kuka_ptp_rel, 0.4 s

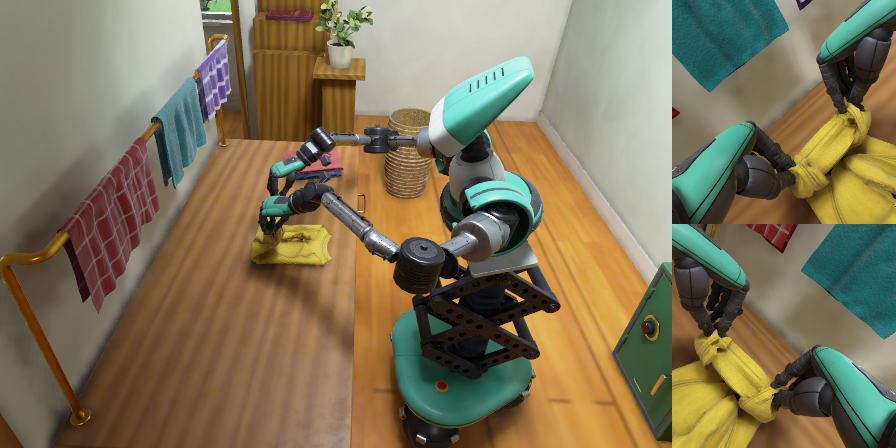R joints 86 36 -58 100 48 -69 41, 647 -52 930, 22 16 -96, 92 29 25, 0, tips 16 44 125, 26 55 127, 2 49 126, -13 47 122, -28 49 109. L joints 113 47 -92 101 65 -50 46, 650 89 929, 21 -15 -97, -91 33 -25, 0, tips 15 -38 125, 22 -51 126, 6 -50 126, -12 -47 122, -28 -49 109. Torso joints 137. Base. Camera 494 1181 1737, -2 -81 -59, -100 0 2

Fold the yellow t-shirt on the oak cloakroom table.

R: PTP_REL {A1 0.05, A2 0.56, A3 0.21, A4 1.51, A5 -0.18, A6 -0.61, A7 0.70}
L: PTP_REL {A1 0.41, A2 0.78, A3 0.17, A4 1.54, A5 -0.47, A6 -0.48, A7 0.79}
SET_base({forward 1.9, left -0.5, turn_left -0.02})
